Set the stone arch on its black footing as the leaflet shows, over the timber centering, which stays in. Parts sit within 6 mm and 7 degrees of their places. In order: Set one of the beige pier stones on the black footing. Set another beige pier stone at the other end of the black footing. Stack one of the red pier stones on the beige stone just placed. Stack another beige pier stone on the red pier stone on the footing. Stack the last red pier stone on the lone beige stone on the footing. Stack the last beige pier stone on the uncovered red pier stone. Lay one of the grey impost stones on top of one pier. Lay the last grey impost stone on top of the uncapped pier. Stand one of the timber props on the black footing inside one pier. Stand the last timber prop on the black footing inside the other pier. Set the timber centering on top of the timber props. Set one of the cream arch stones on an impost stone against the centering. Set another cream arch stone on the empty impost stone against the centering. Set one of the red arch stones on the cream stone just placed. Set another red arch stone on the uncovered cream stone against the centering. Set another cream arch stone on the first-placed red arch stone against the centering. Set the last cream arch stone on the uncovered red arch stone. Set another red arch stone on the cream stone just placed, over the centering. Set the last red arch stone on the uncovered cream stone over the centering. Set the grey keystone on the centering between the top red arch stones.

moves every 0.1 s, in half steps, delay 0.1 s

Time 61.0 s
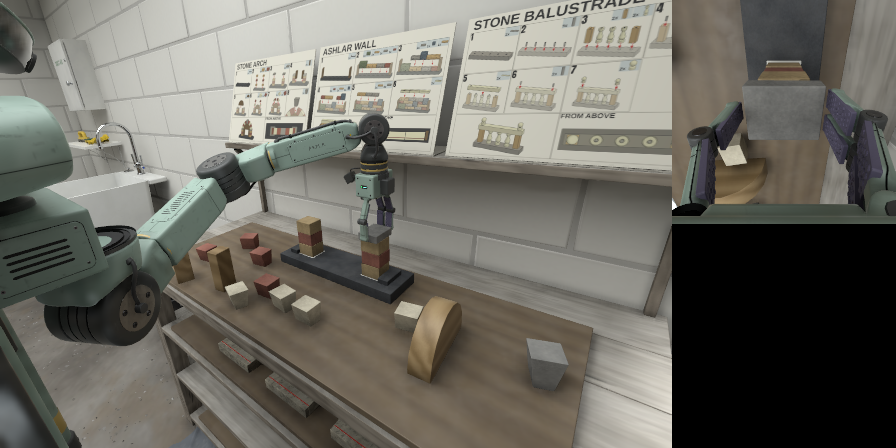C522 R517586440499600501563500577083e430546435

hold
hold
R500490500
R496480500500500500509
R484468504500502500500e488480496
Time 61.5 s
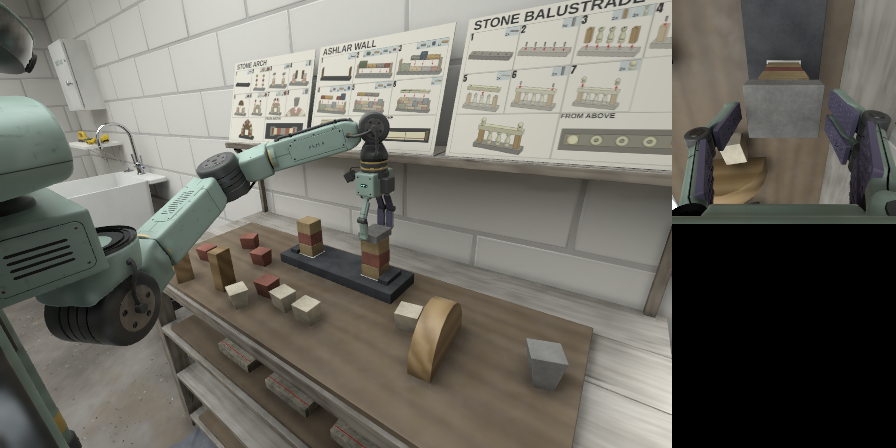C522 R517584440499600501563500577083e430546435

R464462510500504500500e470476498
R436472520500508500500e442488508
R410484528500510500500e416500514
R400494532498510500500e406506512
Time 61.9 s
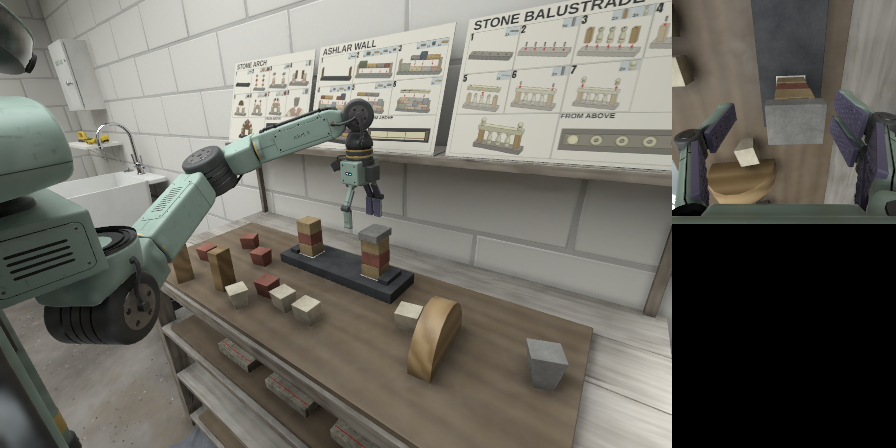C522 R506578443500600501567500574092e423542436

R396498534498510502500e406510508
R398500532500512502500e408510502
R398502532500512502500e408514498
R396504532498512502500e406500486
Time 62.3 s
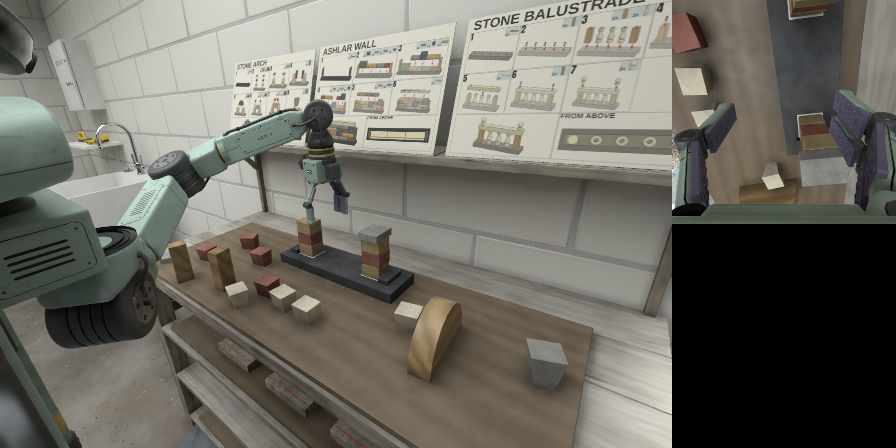C522 R484577450500600501573499569092e402544438

R396504532498512502500e404488476
R398504532500510500500e412498476
R398504532500510500500e418512478
R398506532498510502500e422500468
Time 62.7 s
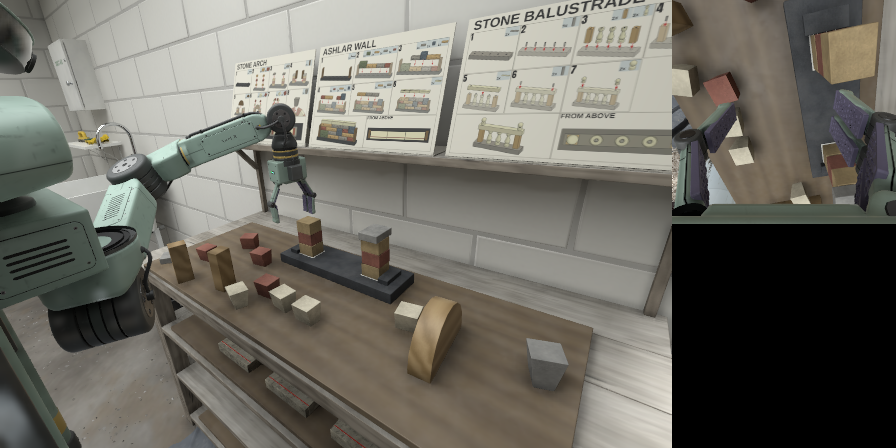C522 R464578457500600501578499563092e380544434

R398506532498510502500e426490460
R396508532500512502500e428502462
R400510532500512500500e436512466
R400510532500510500500e440494456
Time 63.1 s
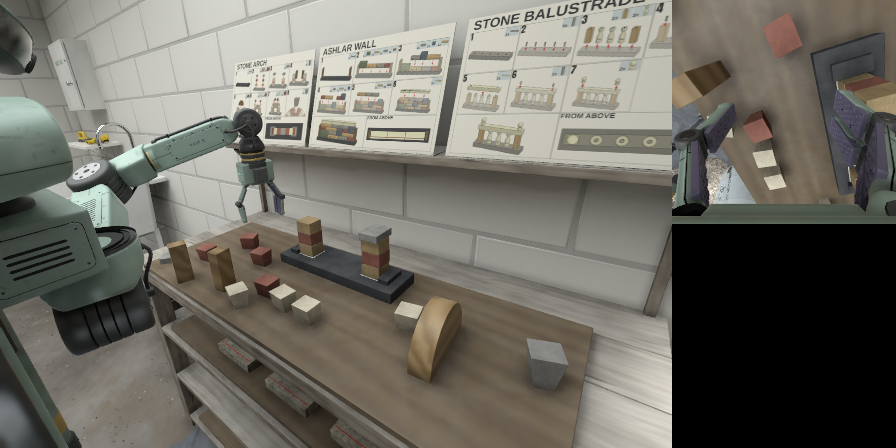C522 R438580465500600500584500555092e363545426

R398510532500510502500e442494454
R398510530500510502500e450510464
R400514532500510502500e454520468
R400516534500512500500e460504462
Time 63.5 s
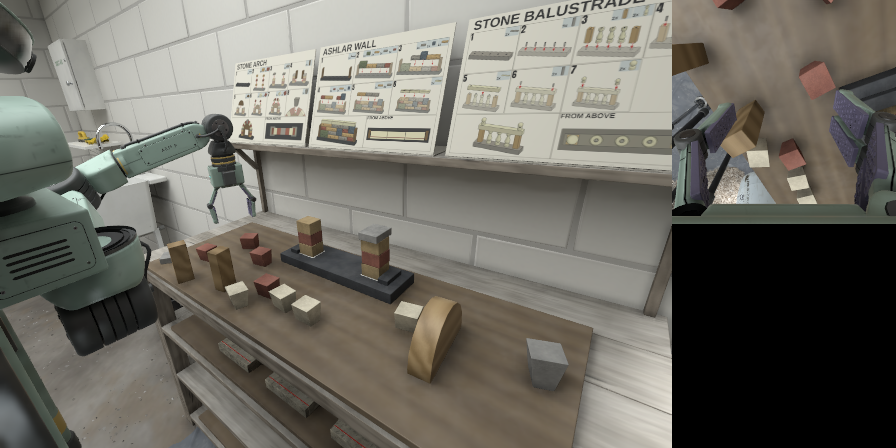C522 R416582472500600500588500548092e350546417

R398518532500512500500e464492460
R398518530502510502500e468502466
R402520530502510502500e472516476
R402526532500512500500e476524482
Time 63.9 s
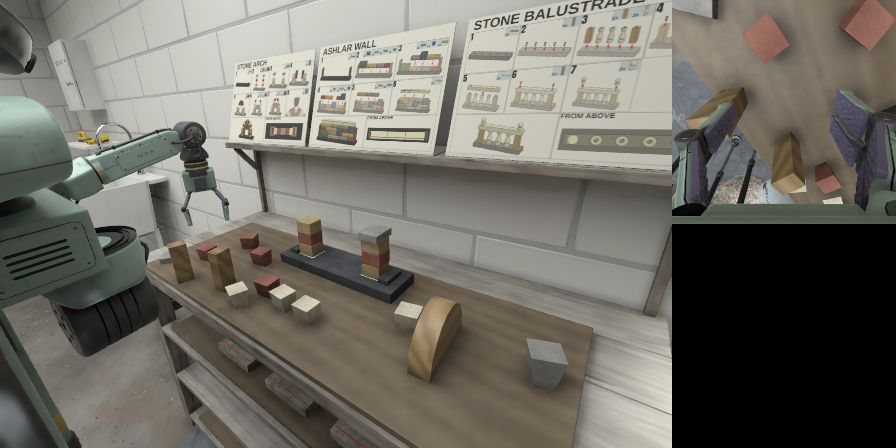C522 R393586479500600500592500540092e342547409

R400530532500512500500e478524484
R402534530500510502500e482524486
R406538530502510502500e486524492
R410548528502510502500e486528492
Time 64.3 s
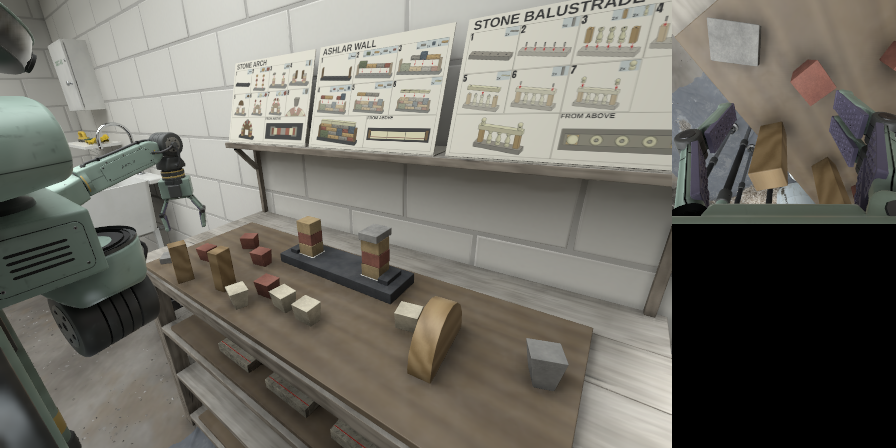C522 R371593486500600500595500532092e337552406

R418556526502510500500e488532496
R436566522500510500500e490538496
R454572516500510502500e492538498
R474558508502508502500e492528496
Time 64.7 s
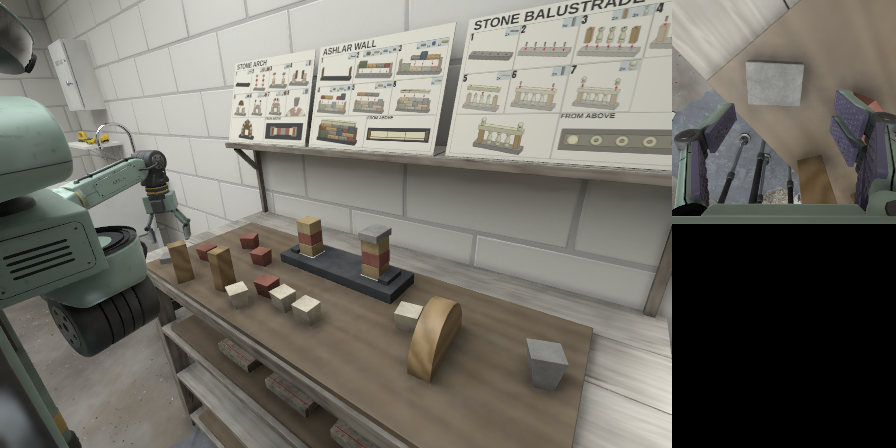C522 R355607492501600499597500524092e335560405

R490536504
R498516500
R502506500
hold
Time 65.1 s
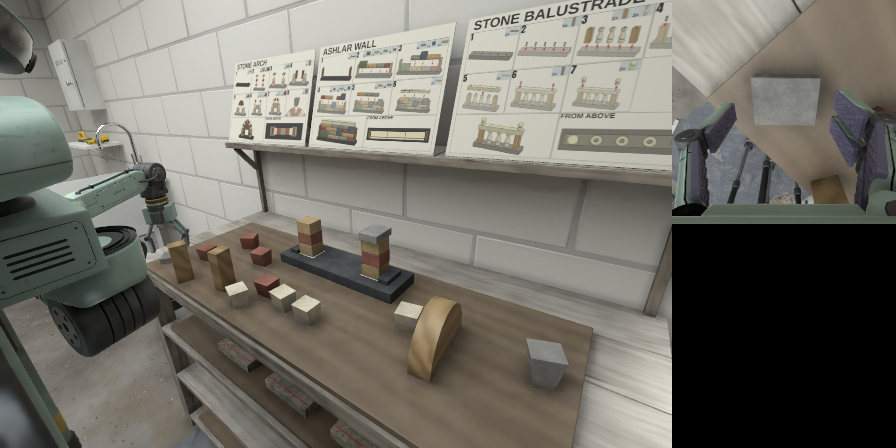C522 R352614492500600500598500522092e333564405

hold
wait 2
R500508500500502500500
R500518500498502500492
R500528502
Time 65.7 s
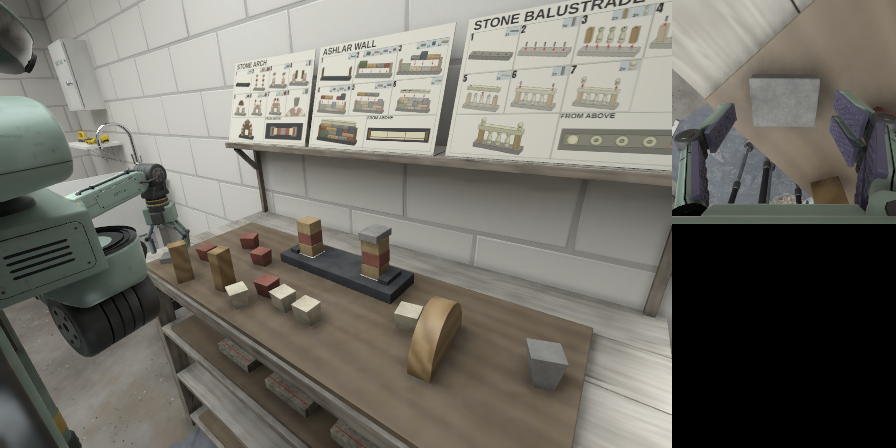C522 R353615492500600500598500521092e333565405

R502528502500500500487
R500520500
R500512500
R500506500
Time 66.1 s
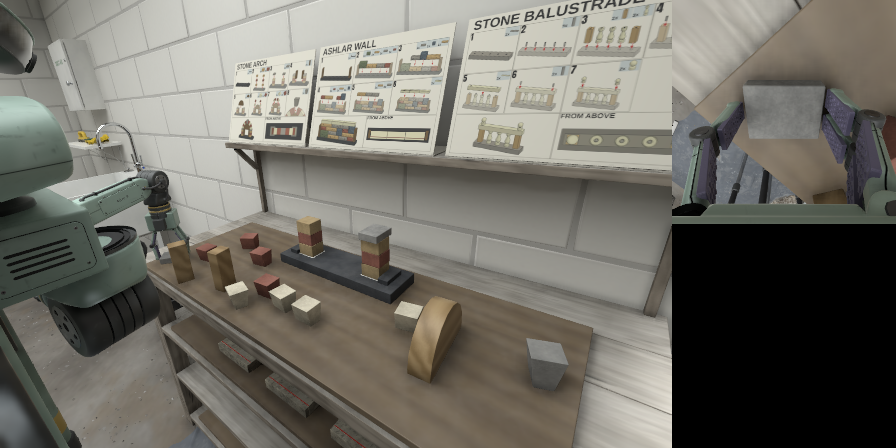C522 R353620493500600500598500521078e333568405

hold
R500500500500500500484
hold
hold
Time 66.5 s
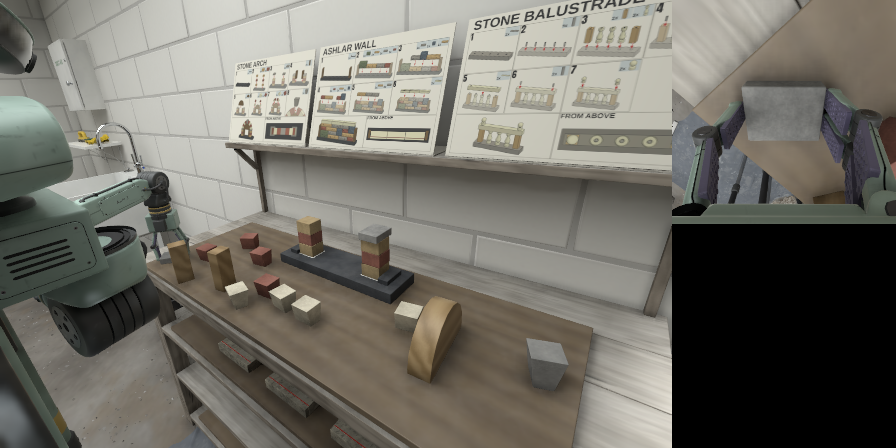C522 R353620493500600500598500521072e333568405

hold
hold
hold
hold
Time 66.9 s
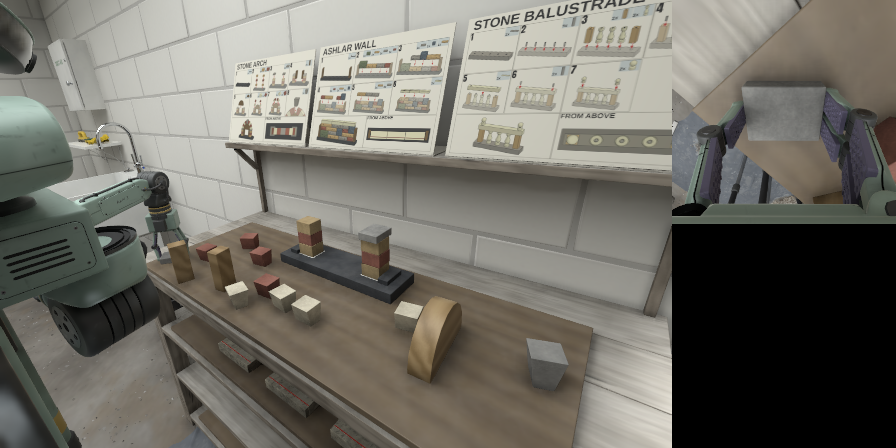C522 R353620493500600500598500521070e333568405

R500492500
R500478500
R504456500500498500500e504472500
R512438498500494500500e508462506
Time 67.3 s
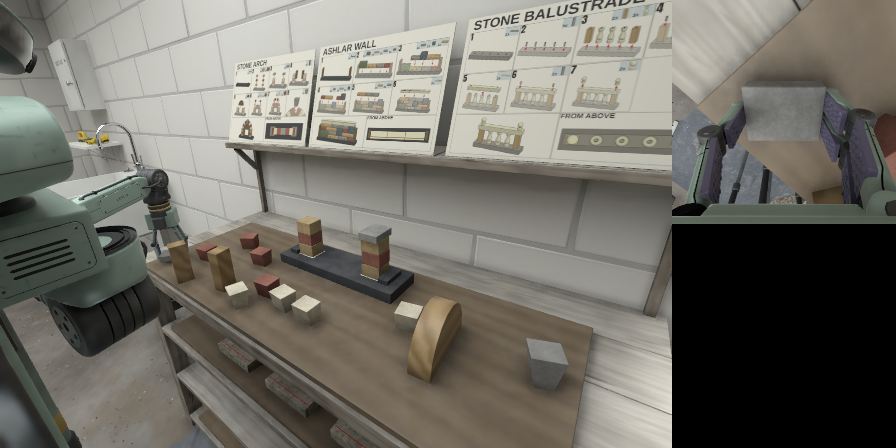C522 R353617493500600500598500521070e333567405

R536428496500490500500e512462510
R562428492500488500500e516462514
R580434490500486500500e518464514
R590444490500484500500e522466518
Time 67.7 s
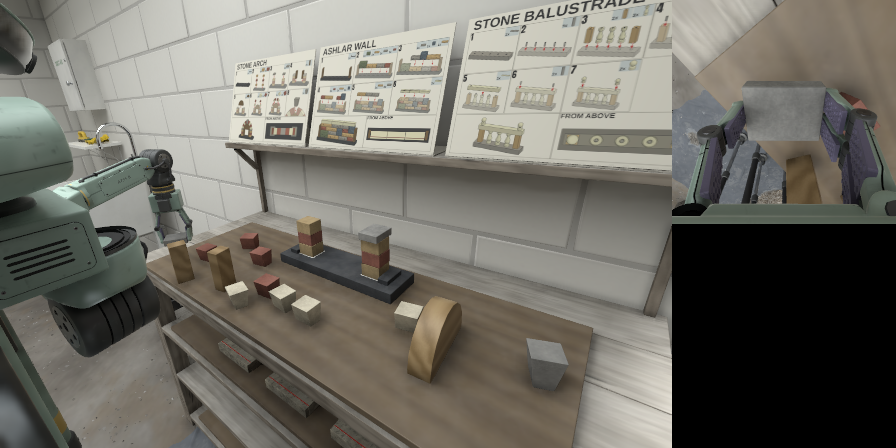C522 R363602491500600500596500529070e335559406

R592454490498484500500e526472522
R596458488498486500500e530474526
R598462488500486500500e530474524
R600464488500484498500e534474528
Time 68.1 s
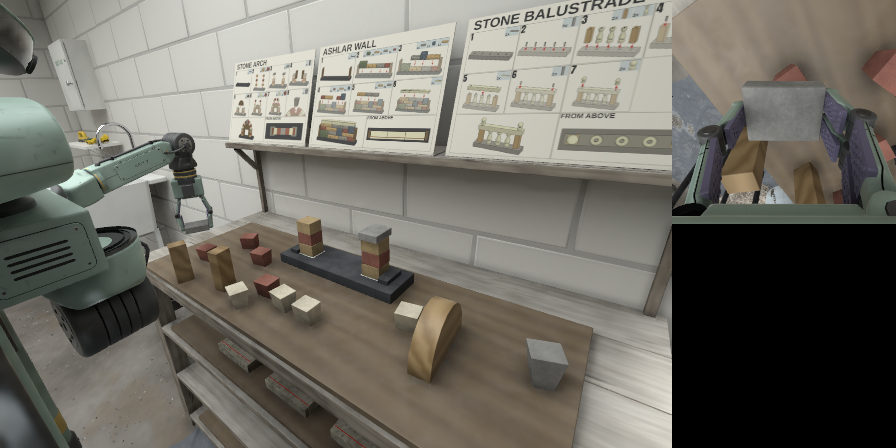C522 R381593489499600500592501539070e341553411

R602466488500484498500e538476530
R600470488500486500500e542478530
R602470488500486500500e548476532
R600472488500484498500e550476532
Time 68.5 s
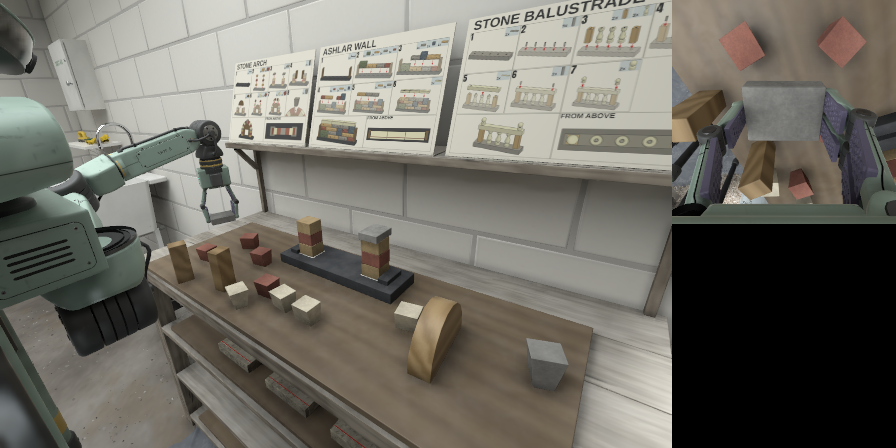C522 R406585486499600500586501550070e350547417

R602474488500484498500e554476532
R602476488500484500500e558480532
R602480488500486500500e562480530
R604480488500486498500e566480528
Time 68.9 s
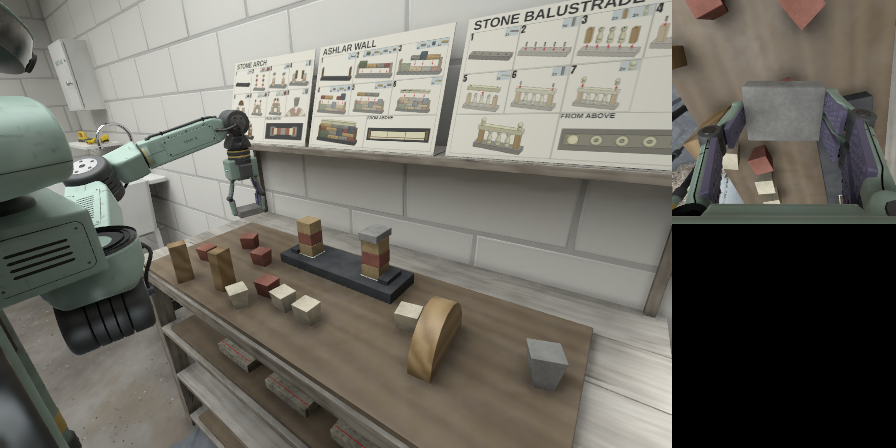C522 R428580483499600500579501561070e362542424

R600482488500484498500e568482526
R604484488500484498500e572486526
R606490488500486500500e578486524
R602496488500486500500e576490520
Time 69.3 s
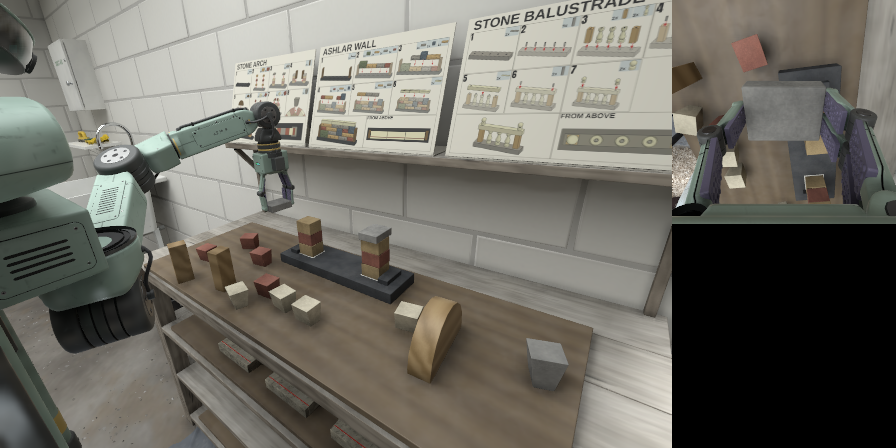C522 R452576480500600499572501570070e377538430

R588504488502486500500e564498516
R570514490502488498500e550504514
R544518494500492498500e528506508
R520518498
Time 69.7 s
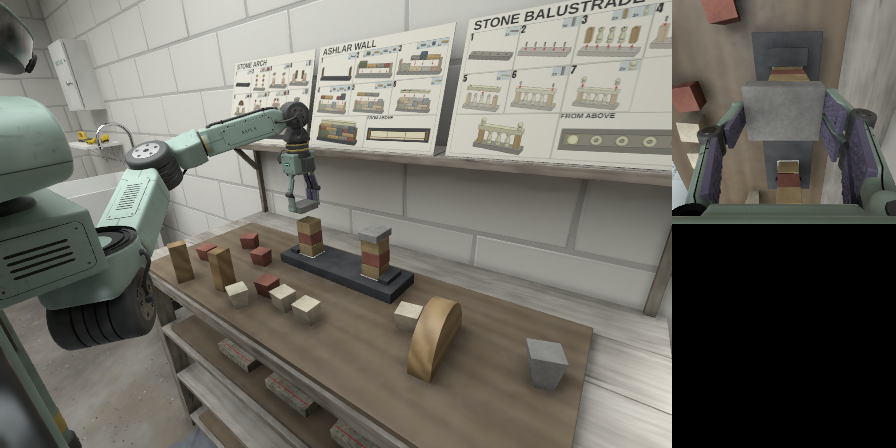C522 R470578477500600499565501576070e392537434

R506512500
hold
hold
hold
R500506500500498500500
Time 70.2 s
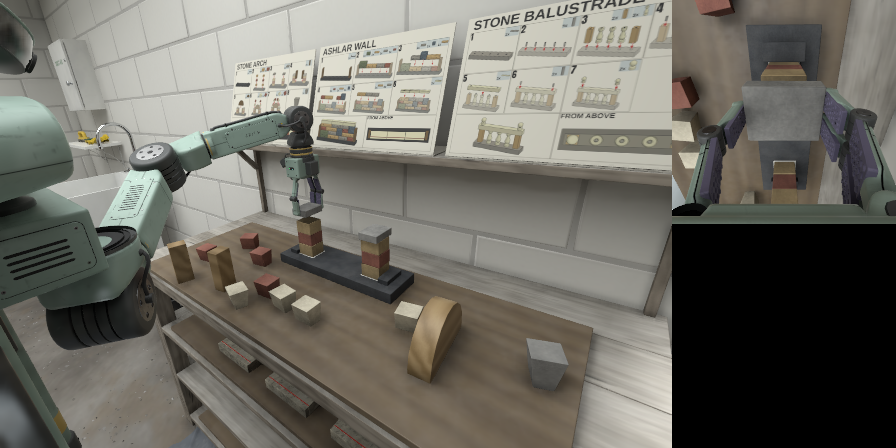C522 R471580477500600499564500577070e394538435

R498512500
R498516500500498498500
R498516500
R500514500
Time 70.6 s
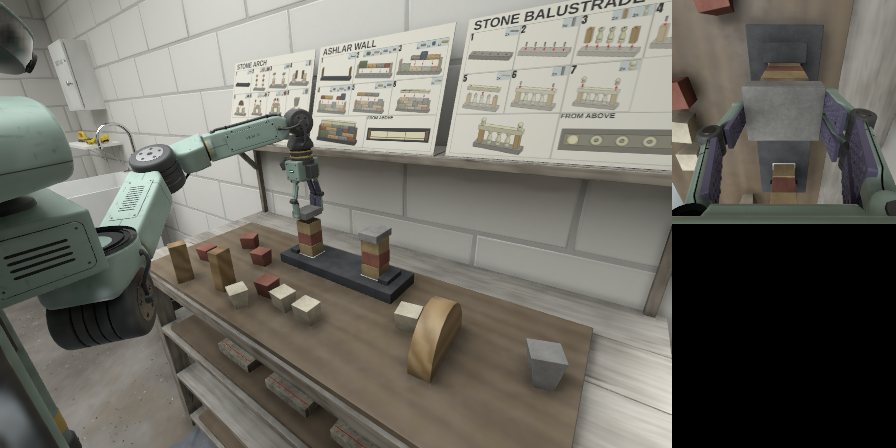C522 R471583477501600499563500578070e393540435

R500510500
R500506500
R500504498500500500513
hold
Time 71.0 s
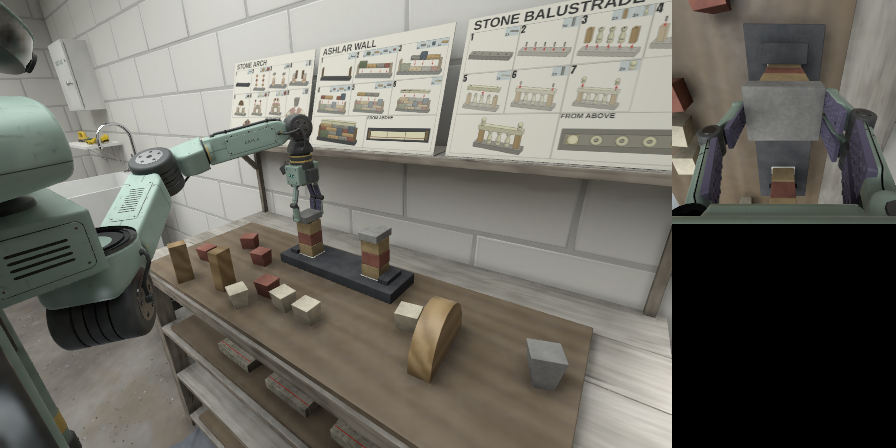C522 R471585478501600499563500578070e392541435

R500500500
hold
R500498500
R500490500
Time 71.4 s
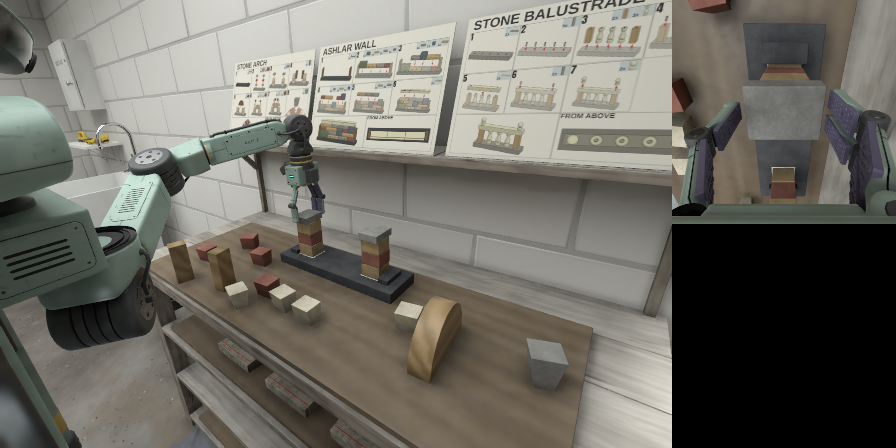C522 R471586477501600499563500578083e392541435

R498480500500500500485
R488466496502502502500e496478490
R472460492e482472484
R442466484502506502500e452478478
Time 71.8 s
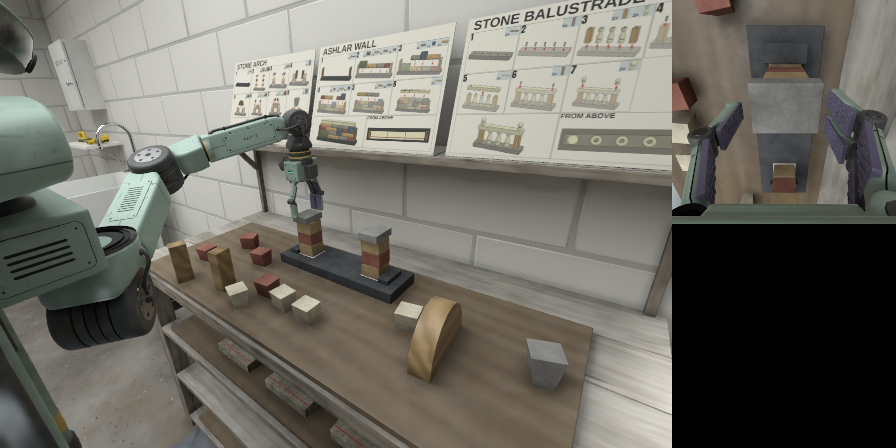C522 R470581477501600500563500577076e392539434

R416480476502508504500e424486472
R404488472504510504500e412490466
R400492472504510504500e410494460
R398496472504510504500e412500456
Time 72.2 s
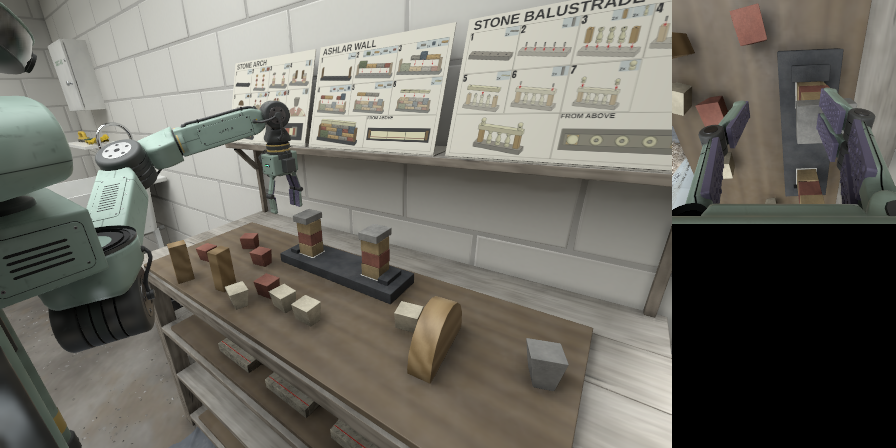C522 R453576473499600503568499574068e377535429

R398500472502510504500e416504452
R398502472502510506500e420506448
R400504472502510506500e424510446
R400504472502510504500e424514442
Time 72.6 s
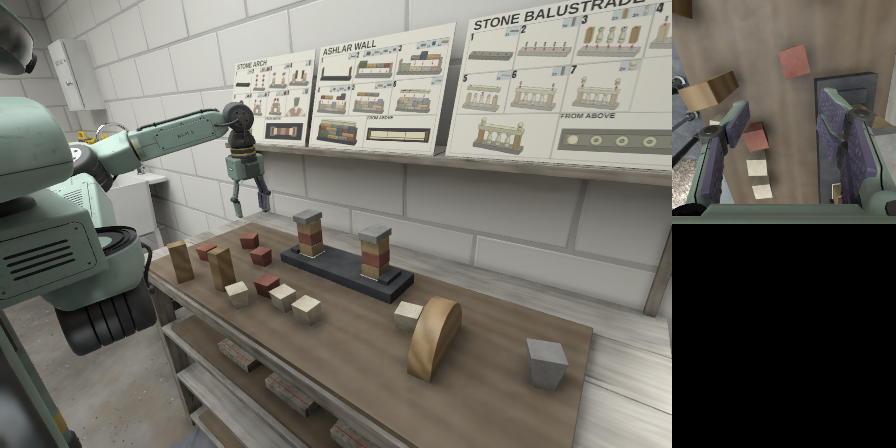C522 R431576466496600507573498568068e357536418

R396506472504510504500e426520438
R398510474504508506500e432522436
R400512474502508506500e438526434
R402516474502510504500e442530432
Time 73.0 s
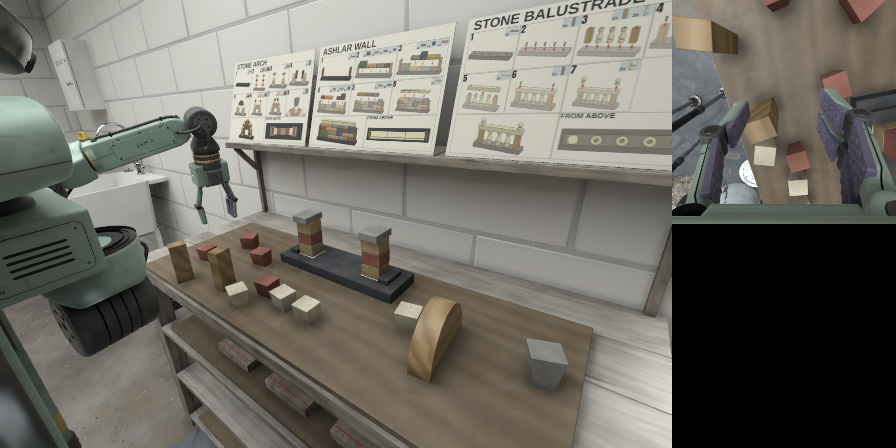C522 R408577461494599510578498563068e341540404

R400522476504510504500e444534428
R412528480502508504500e456516426
R426534484502508504500e468502428
R452534492502506504500e480504452
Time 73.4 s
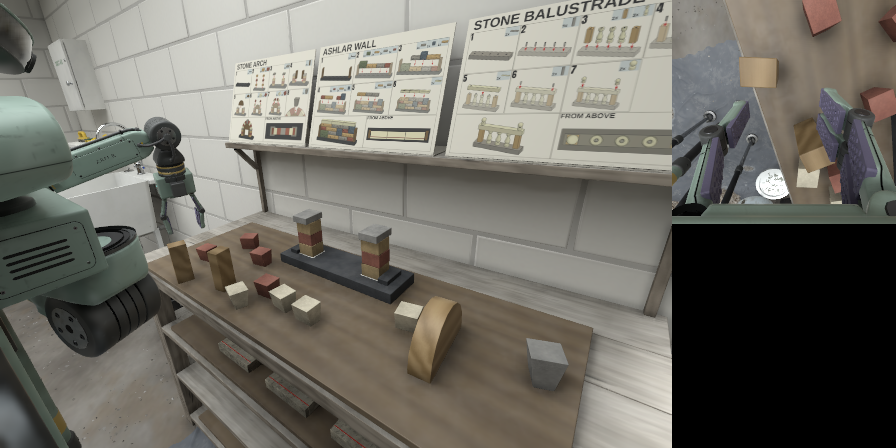C522 R387582456492599514582499557068e328546388

R478528498
R492516502500502502500
hold
hold
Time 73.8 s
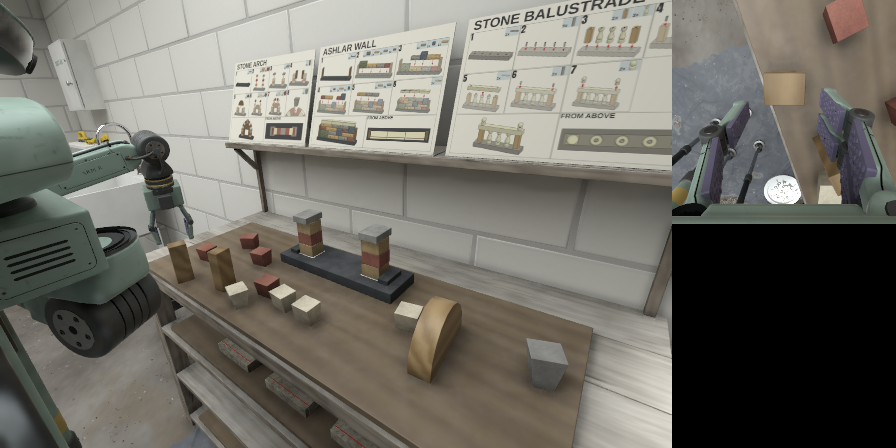C522 R380588455491598515584500554068e325548382

hold
R500514502
R498530504500500500492
R498542506
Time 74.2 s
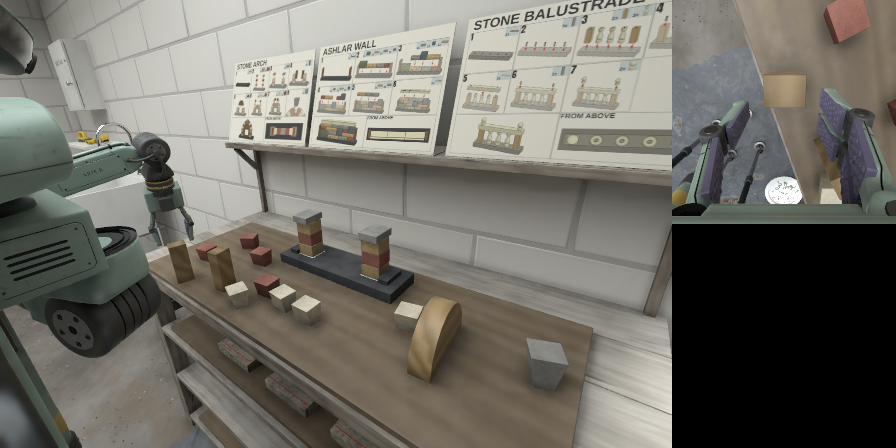C522 R380590455490598515584500554068e325548382

R498546508500500500486e496518504
R498536506e498508500
R498522502e498508500
hold
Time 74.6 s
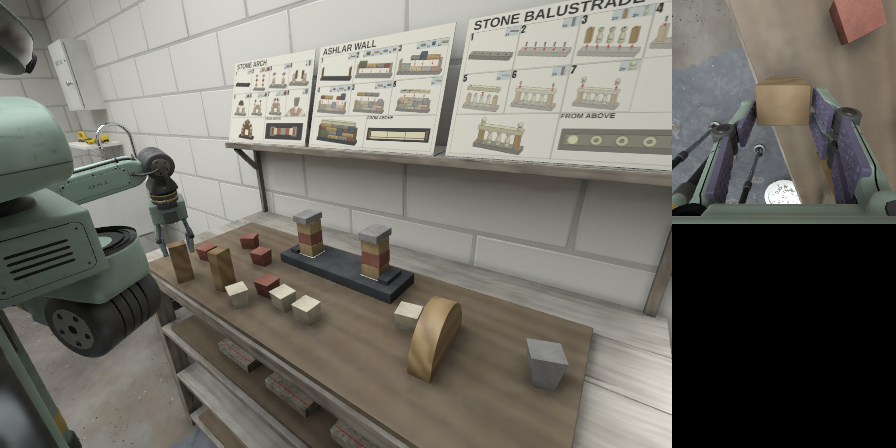C522 R379598456490598515584500554054e324552382

hold
hold
R500500500500498500485
hold
R500500502500500500500
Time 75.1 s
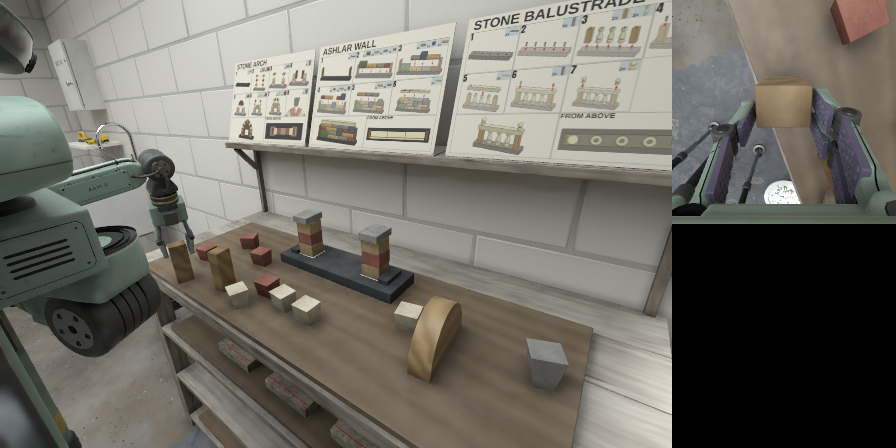C522 R379599456490598515584500554053e324553382

hold
R500500500
hold
R500494500
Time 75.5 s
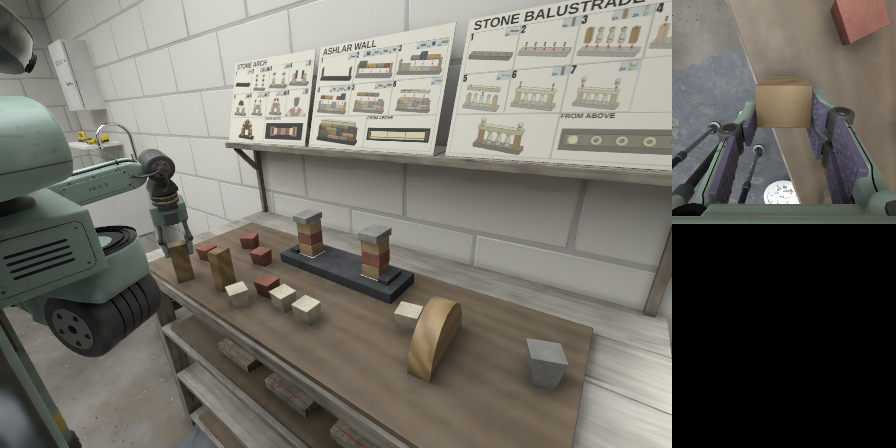C522 R379599456490598515584500554046e324553382

R500484500500500500504
R500464500
R502442498500498500500
R508422494500496500500e514456500
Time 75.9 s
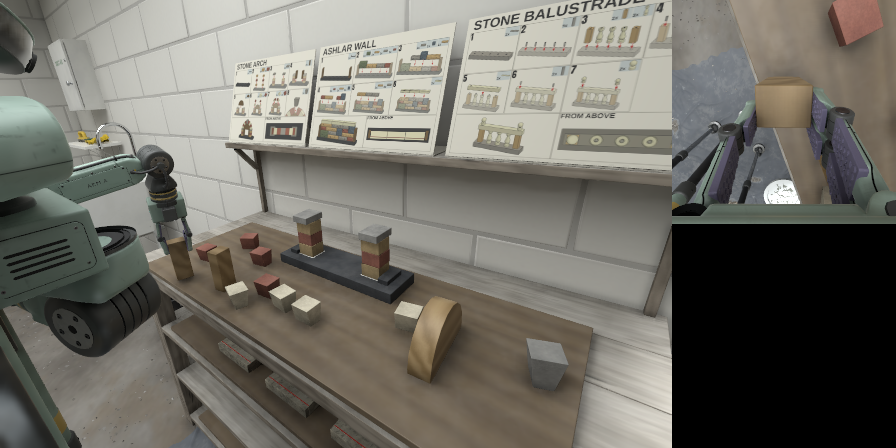C522 R379595456491598515584500554045e325551383

R518406490500494500500e522442504
R538406484500492502500e528446516
R560418476498492502500e530462534
R580434474498492500500e534480556
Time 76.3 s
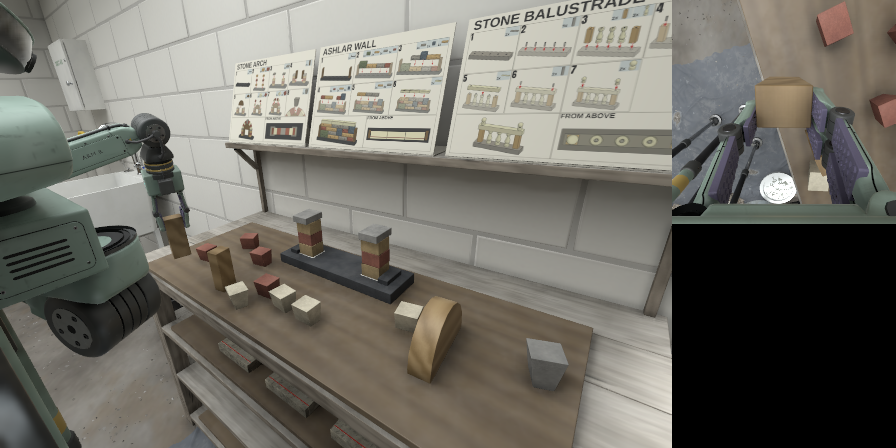C522 R382578455490598515582500557045e329541384

R594456474498492500500e540490570
R604474476500492500500e548492576
R606486482500492500500e556496582
R610496486498492500500e564502588
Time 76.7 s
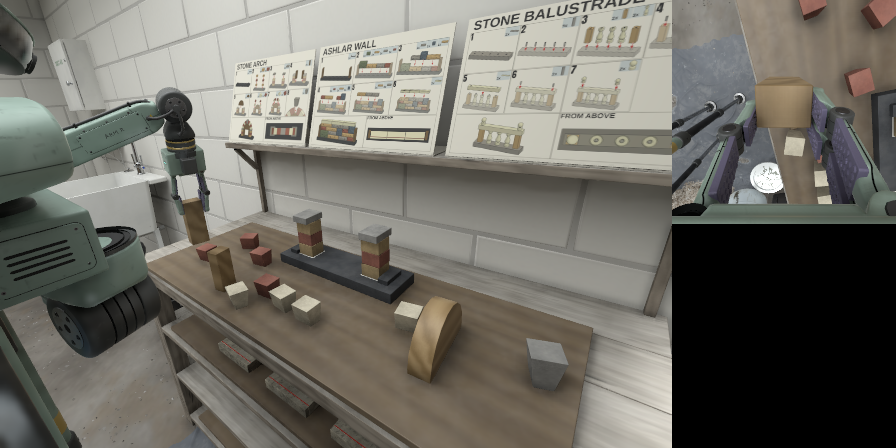C522 R404565448488598514578501563045e338537398

R612504490498492500500e574496582
R608508494500494498500e576494570
R610508498502494498500e582490562
R608512504502492498500e586482550
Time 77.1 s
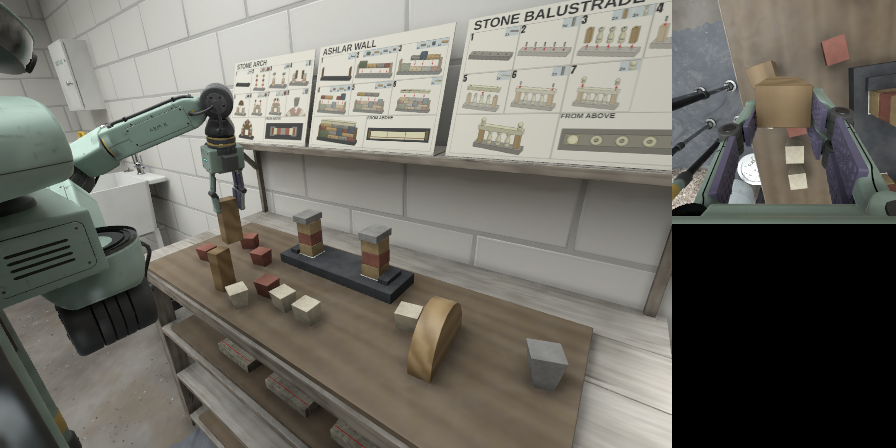C522 R428565446487598512574501567045e354536416

R610516508500492498500e590478542
R608518512500492498500e592488542
R606518516502494498500e596504544
R604520524502494498500e596506538
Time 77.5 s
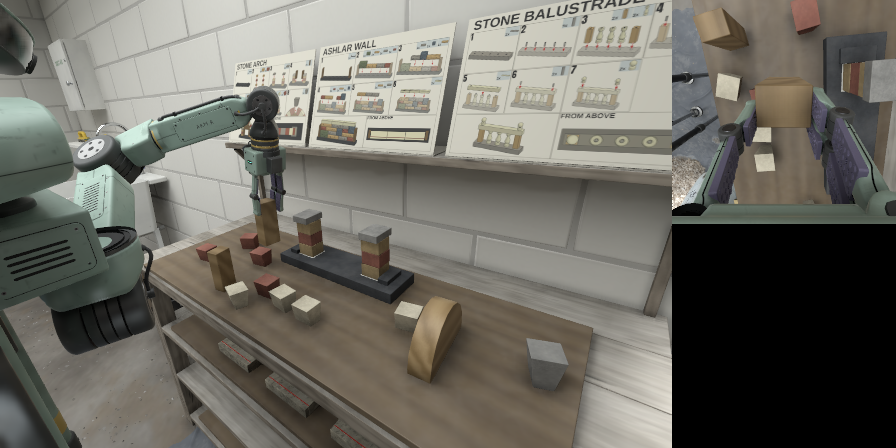C522 R453568447486598511569502572045e375532426

R604524530502492498500e598506530
R600528538502492498500e596510524
R592534548502494498500e590516520
R574542556502494498500e574522516
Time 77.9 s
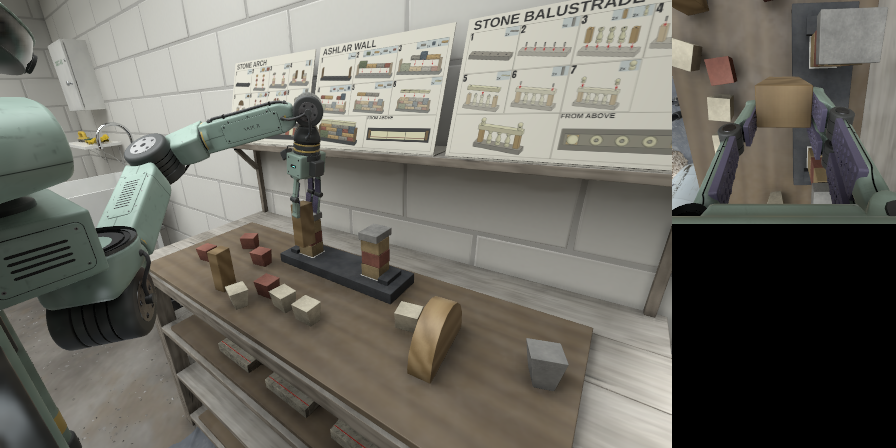C522 R475573453486598510565501576045e397534433

R544550556e544528514
R516546546
R498536532
R490520516
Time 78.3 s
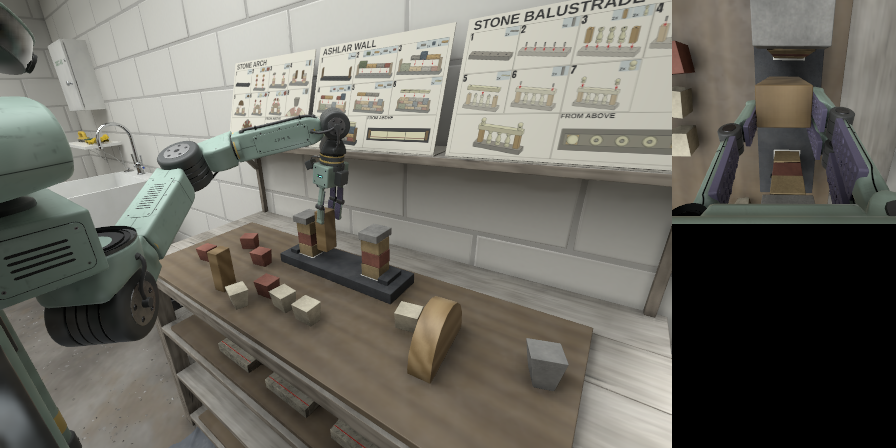C522 R487583463486598510563501578045e409539436

hold
R498500502
hold
hold
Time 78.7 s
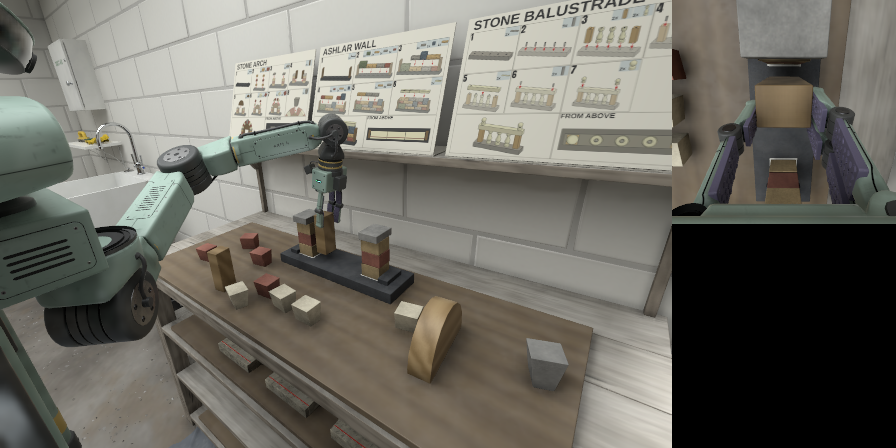C522 R486586465486598511563500578045e408541437

R496504502
R494510504
R492514506
R492514508
